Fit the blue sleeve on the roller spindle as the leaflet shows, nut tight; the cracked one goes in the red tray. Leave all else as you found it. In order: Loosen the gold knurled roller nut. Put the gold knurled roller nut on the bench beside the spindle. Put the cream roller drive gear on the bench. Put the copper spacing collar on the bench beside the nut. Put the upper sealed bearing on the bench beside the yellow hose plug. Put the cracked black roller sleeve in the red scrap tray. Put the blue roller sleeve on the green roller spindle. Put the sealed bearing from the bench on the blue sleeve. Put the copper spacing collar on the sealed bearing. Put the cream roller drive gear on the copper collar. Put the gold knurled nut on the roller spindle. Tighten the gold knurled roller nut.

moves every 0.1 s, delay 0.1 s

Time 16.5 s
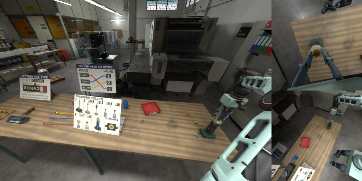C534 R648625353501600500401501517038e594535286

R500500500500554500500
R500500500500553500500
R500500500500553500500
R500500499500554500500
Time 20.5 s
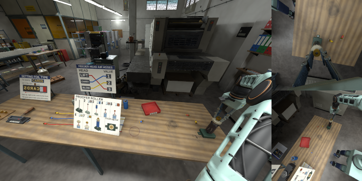C534 R648625353501600499457501590028e589533292

R499500500500447501500
R499500500500446500500
R499500500500447500500
R499500500500447501500
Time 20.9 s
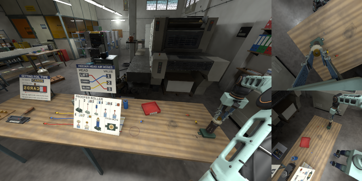C534 R648625353501600499405501531028e593534287

R499500500500447501500
R499500500500446500500
R499500500500446500500
R499500500500446501500e512507491
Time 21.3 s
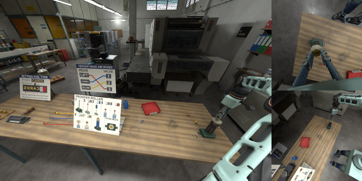C534 R648625353501600499412501452028e596536284

R499500500500446501500
R499500500500447500500
R499500500500447500500
R499500500500446501500
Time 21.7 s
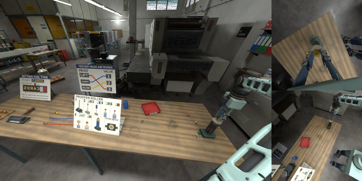C534 R648625353501600500475500403028e600538281

R499500500500447501500
R499500500500459500500
R499500500500480500500
hold
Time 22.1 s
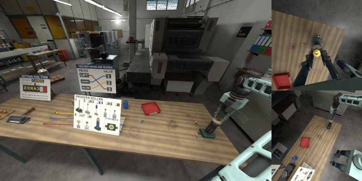C534 R648625353501600500541499409028e603541278

hold
R499500500500501501510
hold
hold
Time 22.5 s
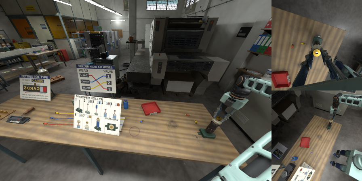C534 R648625353500600500542500409036e604541278

hold
R501500500500504500500e501502499
R500500500500523500500e498499501
R500500499499543500500
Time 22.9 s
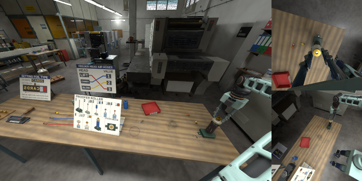C534 R648625353500600500535500406038e604541278

R500499500499551500500
R500500501500553499500
R500500500500553499500
R500500500500553500500e494495505
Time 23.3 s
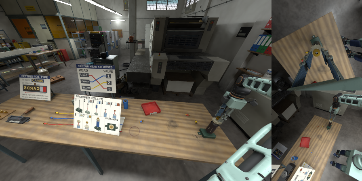C534 R648625353501600499460500408038e600538281

R500500500500554500500
R501500499500554500500
R500499500500553500500
R500500500500553500500
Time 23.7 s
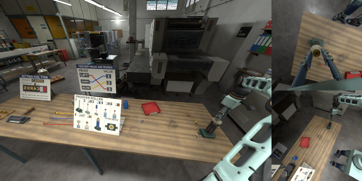C534 R648625353501600500406501467038e597536284

R500501500500553500500
R500500500500553500500
R500499500500553500500e494498506
R500500500500553500500
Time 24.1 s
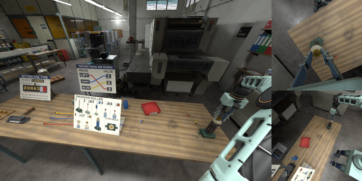C534 R648625353501600500411501546038e593534288

R500500500500553500500
R500500501500554500500
R500500500500553500500
R500500500500553500500
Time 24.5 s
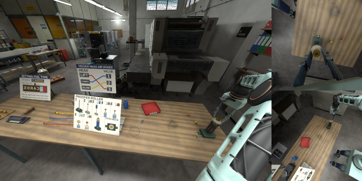C534 R648625353501600499473501596038e590533291

R500500500500553500500
R500500500500554500500e494499506
R501500500500553500500
R501500500500553500500
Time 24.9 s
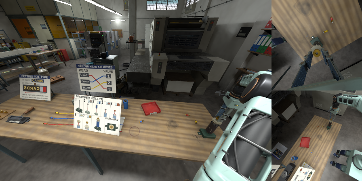C534 R648625353500600499552500586038e586533295

R500500500500553500500
R499500500500553500500
R500500500500554500500
R500500500500553500500
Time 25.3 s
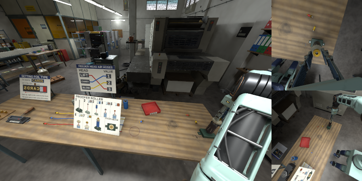C534 R648625353500600500598500522038e583533298

R500500500500553500500
R500500500500549500500e495501506
R500500500500531500500
R500500499500511500500
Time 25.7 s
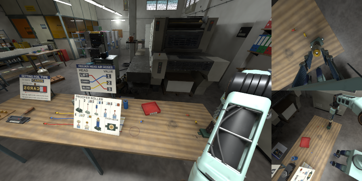C534 R648625353500600500586500450038e580533302

hold
R500500500500499500462
hold
hold
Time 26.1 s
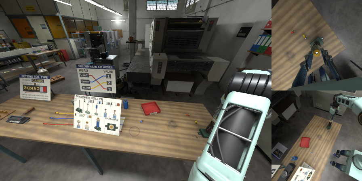C534 R648625353500600500584500446031e579533302

hold
hold
hold
R500500500499497500500
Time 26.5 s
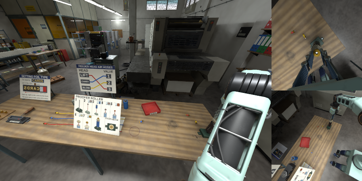C534 R648625353500600500585500447028e580533302

R500500500499478500500
R500500500500457500500
R500500500501448500500
R500500500501446500500
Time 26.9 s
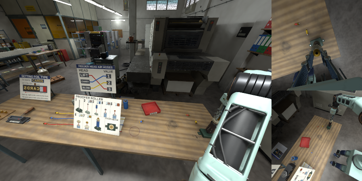C534 R648625353500600499599500487028e581533301

R500500500500447500500
R500500500500447500500
R500500500500447500500e509499489
R499500500500447500500
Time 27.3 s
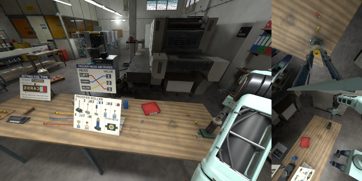C534 R648625353501600499577500563028e584533298

R499500500501446500500
R499500500500447501500
R499500500500447501500
R499500500500446501500
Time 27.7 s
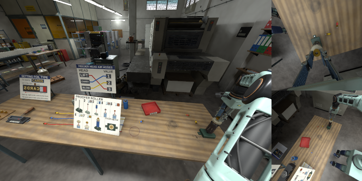C534 R648625353501600499507501600028e587533294

R499500500500447500500
R499500500500447501500
R499500500500446501500e511504490
R499500500500446500500
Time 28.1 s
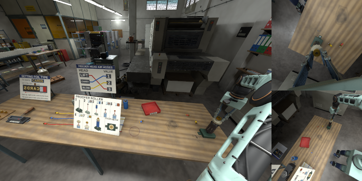C534 R648625353501600499433501574028e590533290

R499500500500446500500
R499500500500446501500
R499500499500446501500
R499500499500447500500
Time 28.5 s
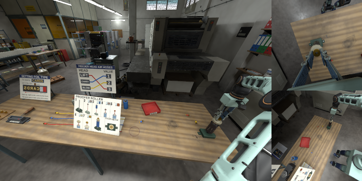C534 R648625353501600499400501501028e594535286

R499500499500447500500e511506491
R499500500500447500500
R499500500500446500500
R499500500500446501500
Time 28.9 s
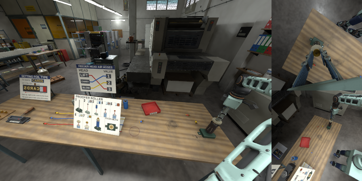C534 R648625353501600500431500427028e598537283

R499500500500447501500
R499500500500447500500
R499500500500447500500
R499500500500451500500e510508493
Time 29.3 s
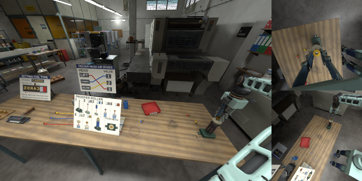C534 R648625353501600500505500400028e601539280

R499500500500469500500
R499500500500489500500
hold
hold
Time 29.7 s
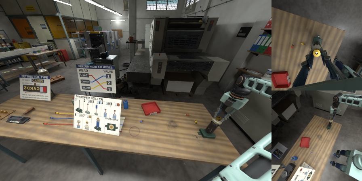C534 R648625353501600500542499409028e604541278

R499500500500501500510
hold
hold
hold
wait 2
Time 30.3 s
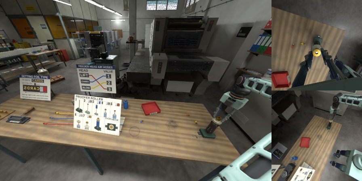C534 R648625353501600500542499409039e604541278

R501500500500504500500
R501500500500522500500
R500500500500543500500
R500500500500552500500
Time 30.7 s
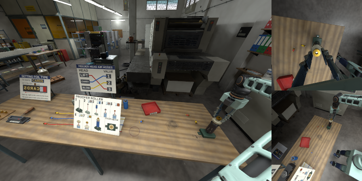C534 R648625353501600500519500402038e603541278

R500499500500553501500
R500500500500554500500
R500500500500554500500e493496506
R500500500500554500500
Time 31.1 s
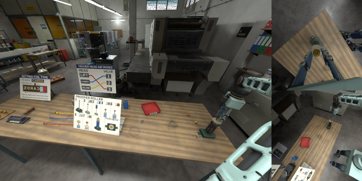C534 R648625353501600500442500418038e599537282

R501500499500554500500
R500499500500553500500
R500500500500553500500
R500500500500553500500
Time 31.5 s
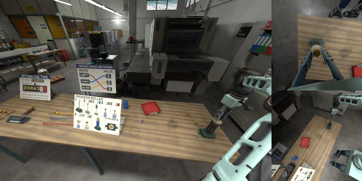C534 R648624353501600500401501487038e596535285

R500500500499553500500
R500500500500553500500e495498507
R500500501500553500500
R500500500500554500500
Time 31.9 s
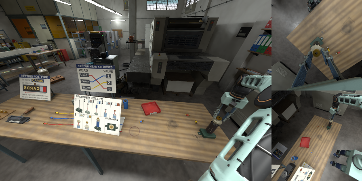C534 R648625353501600499422501563038e592534288

R500500500500554500500
R500500500500553500500
R500500500500554500500
R500500500500554500500
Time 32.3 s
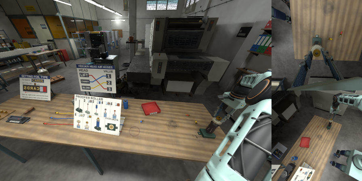C534 R648625353501600499492501600038e589533292

R500500500500554500500e494499506
R500500500500553500500
R500500500500553500500
R500500500500553500500
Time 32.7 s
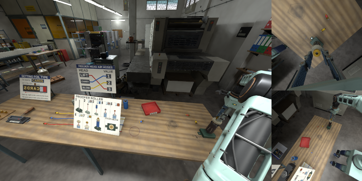C534 R648625353500600499567500574038e586533295

R500500500500554500500
R500500500500553500500
R500500500500553500500
R500500500500554500500e494501507
